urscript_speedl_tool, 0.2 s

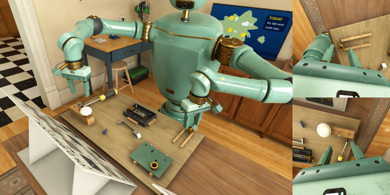R -274 423 655, 0 100 0, -97 0 25, 58. L 208 490 545, 0 100 0, -91 0 -41, 45. Base. Camera 551, 2 56 83, 100 -4 0

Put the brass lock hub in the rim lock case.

speedl(in_tool([0.000, 0.000, 0.000, 0.00, 0.00, 0.00]), a=5) # right
rq_move(120) # right
speedl(in_tool([0.002, -0.001, 0.061, 0.01, 0.02, 0.04]), a=5) # left
rq_move(177) # left
set_base([0.000, 0.000, 0.00])
